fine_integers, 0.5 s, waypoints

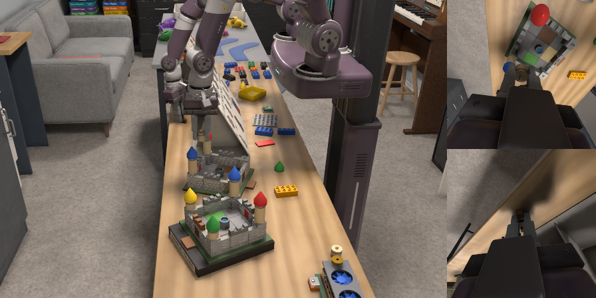R 480 -165 19, -12 7 -99, -57 -82 1, 12. L 403 278 169, 1 -1 -100, -100 3 -1, 25. Base. Camera 409 1455 770, -5 -87 -48, -100 6 0
48041,-16545,1853,-29587,9201,2143,1161,40268,27758,16879,-21871,22551,-287,2452,0,0,0

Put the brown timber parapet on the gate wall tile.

48085,-16560,1846,-29610,9244,2138,0,32325,34375,11344,-25945,17755,-63,0,4,1,1
